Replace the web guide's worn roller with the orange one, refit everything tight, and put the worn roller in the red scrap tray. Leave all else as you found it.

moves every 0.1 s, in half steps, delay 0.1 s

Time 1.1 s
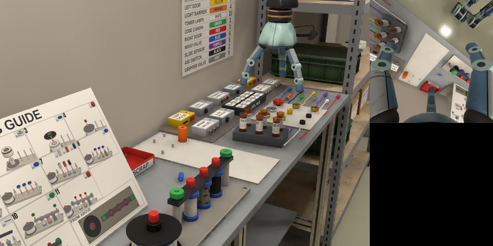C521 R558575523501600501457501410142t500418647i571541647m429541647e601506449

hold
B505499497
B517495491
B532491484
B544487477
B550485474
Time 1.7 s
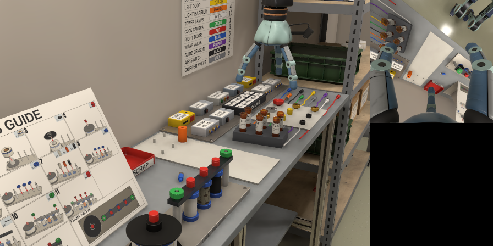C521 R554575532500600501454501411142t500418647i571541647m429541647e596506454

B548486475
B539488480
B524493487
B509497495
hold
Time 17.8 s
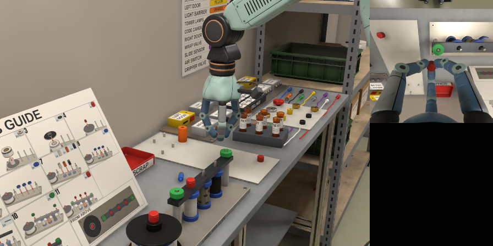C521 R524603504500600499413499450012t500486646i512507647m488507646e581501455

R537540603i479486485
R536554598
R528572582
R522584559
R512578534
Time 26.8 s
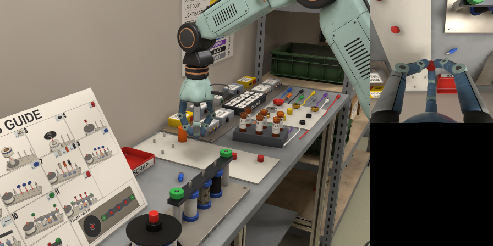C521 R508611521501600499413500451012t500486646i512507646m488507646e566511468

R503584544
R501572519
R499552504
R500534500
R500518500
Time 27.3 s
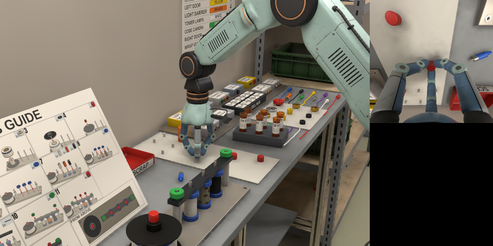C521 R508630530501600499413500450012t500486646i512507646m488507646e559522479

hold
Ri481485487
hold
Rt500513494i485488491m514490491
Rt500505498i494496497m505497497
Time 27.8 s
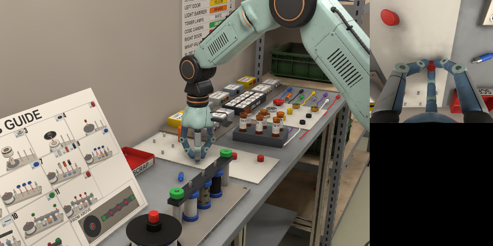C521 R508631530501600500413500450012t500486646i512507647m488507646e559522479

R500498500t500499500i500501500m499501500
R500484500t500497500i502502500m497502500
R500468500499502502500t500500499i500500499m501500499
R501446496499512502500t500499499i501500499m499500499
R503428490500524500500t500492500i508504500m493504500
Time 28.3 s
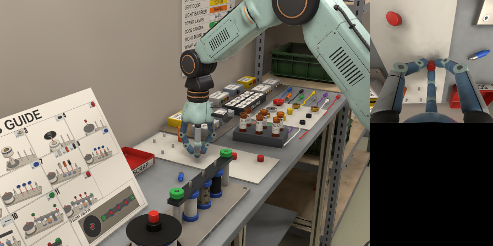C521 R508624530500600500411499454017t500483646i514508647m486508646e561519477

R508412477501534498500t500486500i513507500m488507501
R516404461500540500500t500490500i510506500m490506501
R527418435500544500500i505503500m495503500
R535442414499544498500
R540466401499544498500
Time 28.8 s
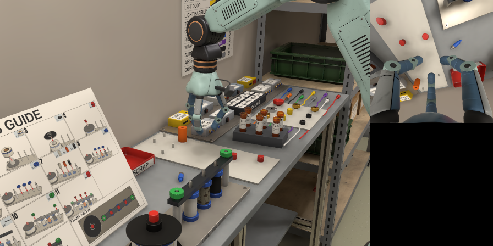C521 R514603516500600501400500490041t500471646i525514646m476514646e573506462

R541488397498542499500
R540498403498538499500
R536502418498532499500
R525510444498522499500
R513514466497512497500
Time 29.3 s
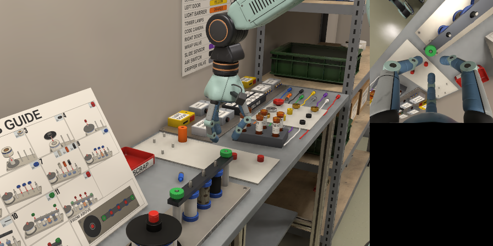C521 R524602493499600501403499522041t500471646i525514647m476514646e586498448

R506510485
R501504496
hold
hold
R501510498
R501522498
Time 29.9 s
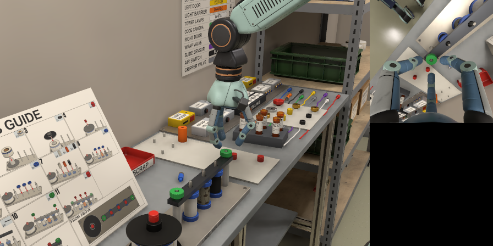C521 R525603491500600500403500524041t500471646i525514647m476514646e586498448

R498526499
R496526501
R496522501
R495516505
R487510517
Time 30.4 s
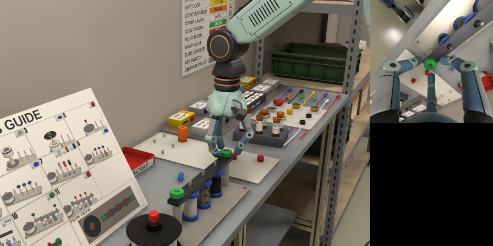C521 R524610491501600500403501524041t500471646i525514647m476514646e583499451

R480504530
R474500528501500502500t500501500
R470500521
R463500507t500507499
R459500491t500509498
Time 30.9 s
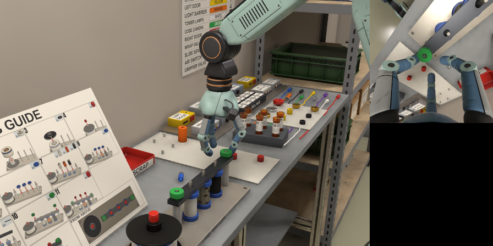C521 R518610497500600500403500524045t500466648i525514647m476514646e577502455

R466500471t500509498
R483500454t500506498
R507498458500502500500t500501500
R524500471t500499500
R533500486t500496501
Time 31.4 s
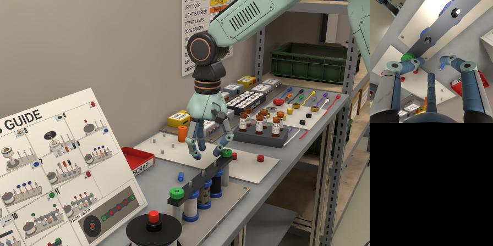C521 R513610490500600501403500524037t500477645i525514647m476514646e577502453

R538500497t500492502
R538500514t500488504
R530500528t500487504
R516500543t500489503
R497502543t500496501
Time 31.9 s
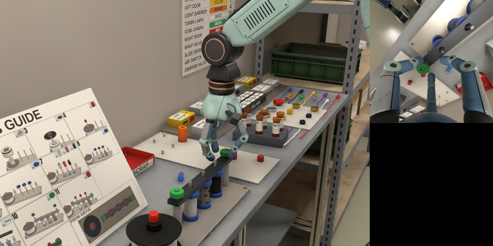C521 R522610490500600500403500525042t500470647i525514647m476514646e582500451

R482500530t500500501
R473500518t500504500
R466500505t500506499
R461500492t500509498
R466500471t500511497
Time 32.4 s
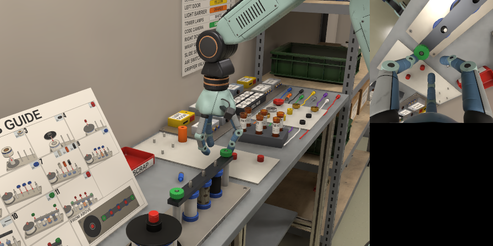C521 R517610497500600500403500524046t500463649i525514647m476514646e577502455

R480500451t500510497
R506500454
R525500469
R533500486t500497501
R536500497t500493502
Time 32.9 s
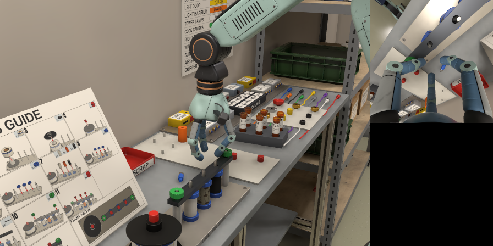C521 R515610489500600501403500524036t500479644i525514647m476514646e578501452

R536500513t500489504
R532500529t500487504
R518500544t500488503
R499502543t500496501
R482502530
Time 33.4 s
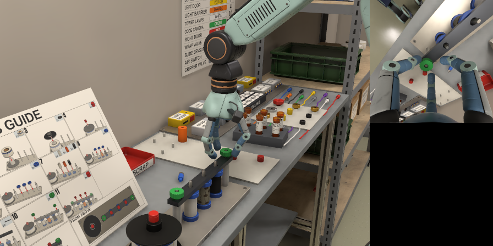C521 R522610494500600500403500525044t500466647i525514647m476514646e581500453

R471500517t500503500
R465500507t500506499
R461500492t500510498
R466500471t500512497
R482500452t500510497
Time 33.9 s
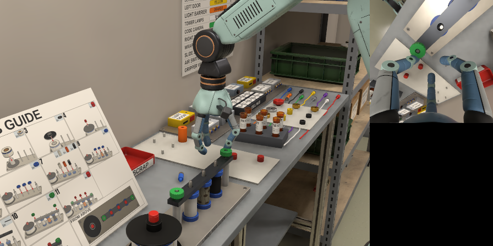C521 R514610497500600500403500523042t500470647i525514647m476514646e575503455

R506498454
R525500469t500499501
R533500486t500497501
R536500497t500493502
R536500513t500489504
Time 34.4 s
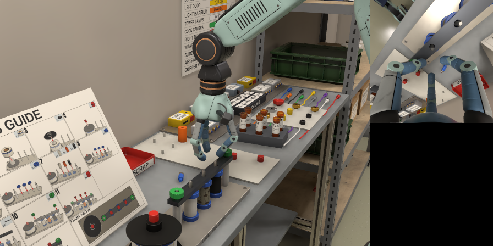C521 R517610488500600500403499524034t500482643i525514647m476514646e581500451

R532500527t500487504
R521500530t500488504
hold
Rt500501500
Rt500504499
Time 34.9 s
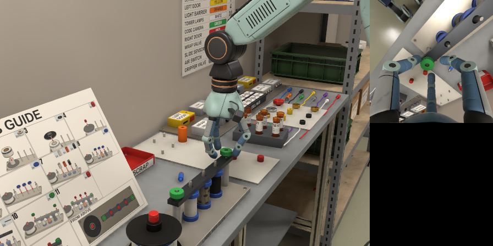C521 R522610492500600500403500524044t500467648i525514647m476514646e582500451

hold
Rt500504498
R498500508
R494498521t500504498
R486498529t500505499
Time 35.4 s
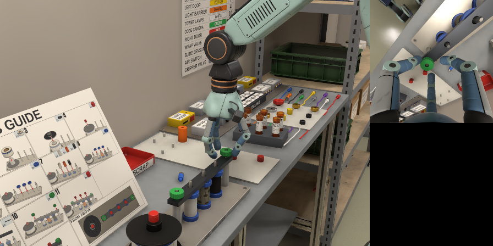C521 R522610492500600500403500524043t500468647i525514647m476514646e581500452

R475500526t500506499
R465500516t500508498
R459500500t500509498
R462500480t500510498
R475500462
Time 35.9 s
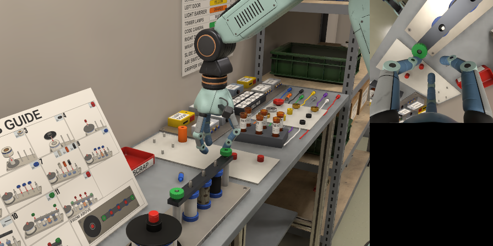C521 R516610497500600500403500524041t500471646i525514647m476514646e577502455

R496500460t500501500
R515500467t500497501
R528500478t500495501
R536500491t500493501
R538500506t500490503
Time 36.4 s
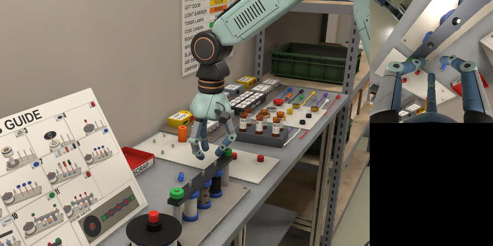C521 R516609488500600500403499524035t500480644i525514647m476514646e580500451

R533500523t500489503
R521500537t500491502
R504502540t500497501
R489502532
R477500523t500502500
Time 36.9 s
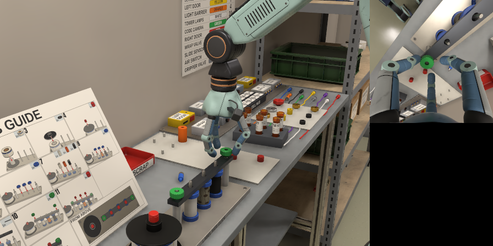C521 R522610494500600500403500524044t500466648i525514647m476514646e581500452

R468500512t500505499
R461500500t500507498
R461500482t500511498
R471500459t500512497
R491500446t500508498
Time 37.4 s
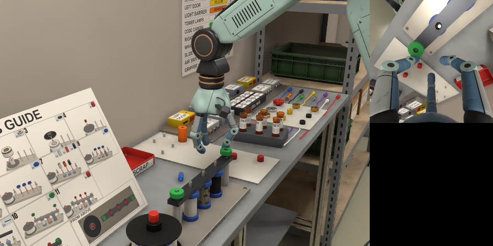C521 R514609497500600501403500523043t500468647i525514647m476514646e576502455

R517500459
R530500479t500499500
R535500493t500496501
R536500505t500492503
R534500521t500488504
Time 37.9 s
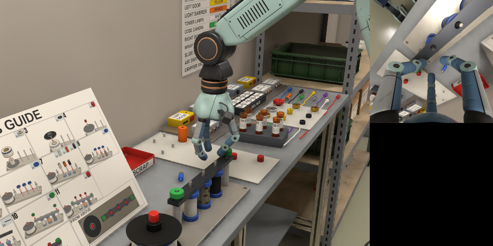C521 R517609488499600500403499524034t500481643i525514647m476514646e580500451

R525500538t500487504
R508502548t500492502
R488502536
R476500523
R468500512t500503500
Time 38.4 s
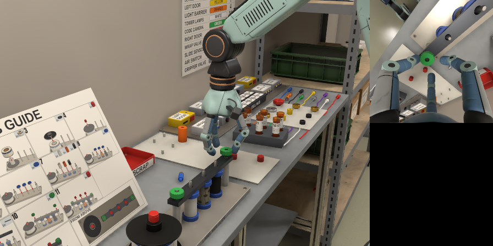C521 R520609496500600500403500524046t500464648i525514647m476514646e579501454

R462500503t500507499
R463500484t500510498
R471500459t500512497
R491500446t500509498
R515500456
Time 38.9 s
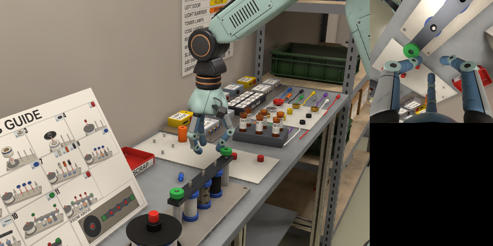C521 R513609495500600500403500523039t500474646i525514647m476514646e576502455

R531500477
R535500493t500498501
R535500507t500494502
R532502521t500493502
R522502526t500493502
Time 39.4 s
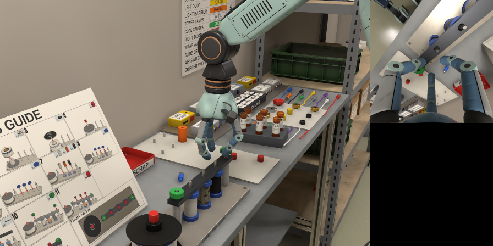C521 R519609488500600500403500525037t500477645i525514647m476514646e581500451

R508502519t500498500
hold
Rt500501499
Rt500502499
Rt500503499
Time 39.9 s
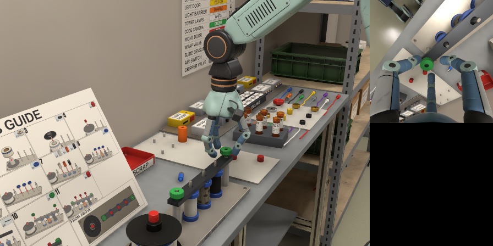C521 R522609491500600500403500524043t500468647i525514647m476514646e582499451

R504500499
R514500495t500504500
R518500496t500500499i496497500m503498500
R511500499t500498500
Ri496497500m503498500
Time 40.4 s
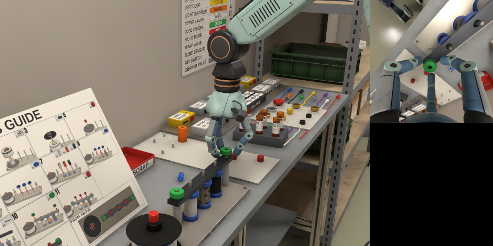C521 R524609491500600500403500524040t500472646i524514647m476514646e584499450

Ri496498500m503498500
Ri496498500m503498500
Ri496498500m503498500
Ri496498500m503498500
Ri495497500m504498500
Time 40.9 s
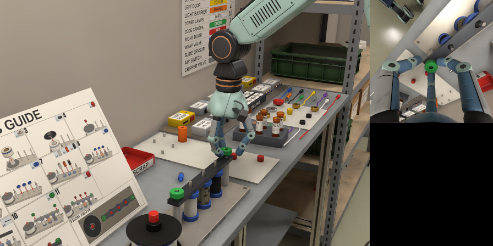C521 R525609491500600500403500524033t500469646i518510647m481511646e584499450

Ri499499499m500501500
Rt500504499i494497497m505498498
Rt500510497i487493493m512493494
Rt500516494i479489488m519489489
Rt500514494i479488487m520489488
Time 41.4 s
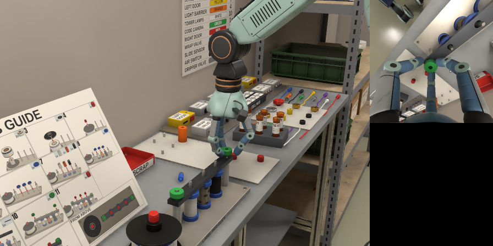C521 R524609491500600500403500524025t500476645i516508646m483509646e584499450

Rt500509496i479489487
R504500499500478500500
R502500499500432500500
R502500499500396500500
R504498501500384500500
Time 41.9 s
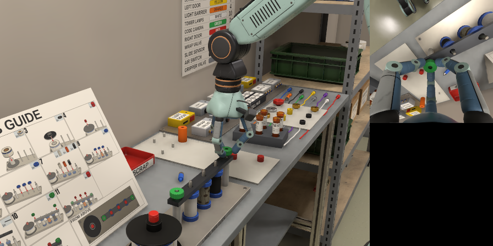C521 R524609491500600500400500490022t500478644i515508646m483508645e584499450

R504496501500384500500
R502496501500382500500
R501496502500404500500
R501496502502450501500m520491489
hold
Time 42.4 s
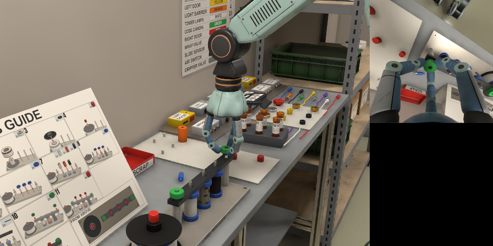C521 R525609490500600500453500412022t500478644i515508646m483508645e584499450

hold
hold
R501486502500500500500
R504472507500504500500
R514466526500524500500
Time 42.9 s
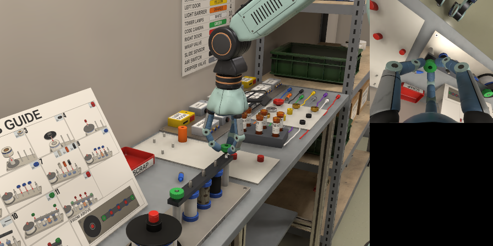C521 R525606491500600500452500412022t500478644i515507646m484508645e586498449

R527470548500550500500
R541486573500574500500
R550506587500588500500
R548538585500594500500
R541568571501596498500i479491488m519492490
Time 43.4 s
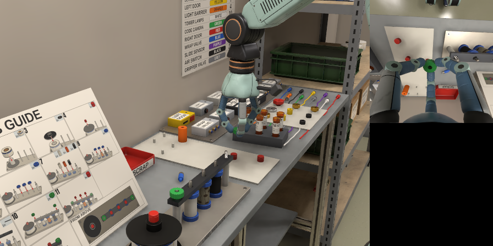C521 R536605510499600500407499463022t500477644i516507646m484508645e585499453

R528588551501592498500
R517596529501578498500
R509584513501546498500
R503566505502516501500
R500546500
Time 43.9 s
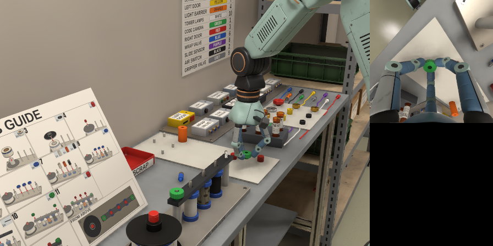C521 R540627518500600499402500518022t500477644i515507646m484508645e577506466

R501528498
R500514500
R500504500
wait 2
Rt500505498i489495494m510496495
Rt500501500i499500500m501500500
Rt500498500i502501500m498501500
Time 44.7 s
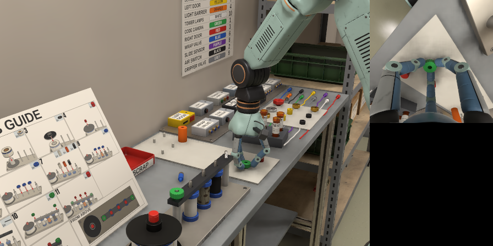C521 R540631518500600500402500518023t500477644i516508646m483508645e575507468

Rt500496500i503502500m497502500
Rt500492501i510506500m492505500
Rt500492502i510507500m492506501
Rt500497502i507505500
hold
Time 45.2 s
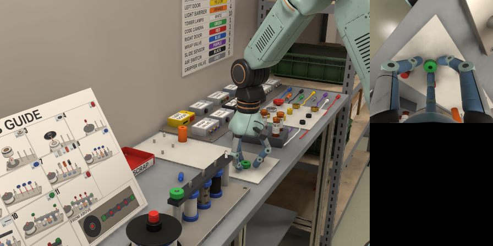C521 R540631518500600500402500518040t500470645i524513646m476512646e575507468

R500492500
R500476500
R497454495t500501500i498499500m503499500
R493434488t500507498i491495497m510495497
R483420471500498500500t500503499i496499499m504498499
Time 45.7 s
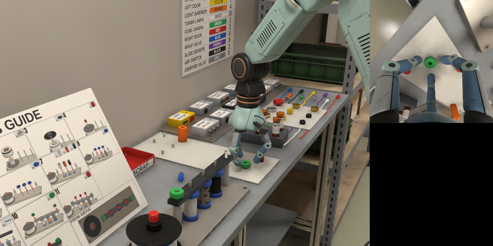C521 R540626517499600500402499518044t500470646i527515646m474515646e577505465

R469414451t500509498i489494497m510494496
R458422431498498499500t500497502i503502502m496503502
R452440415m495503502
R444458405498496499500
R441474400i503502501
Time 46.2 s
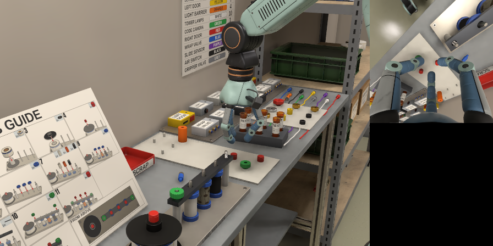C521 R531605502500600501401499517035t500473646i521512646m478513646e585499451

R440486398498498499500
R440494398498498499500
R438498395
R438502395498498499500
R440502398
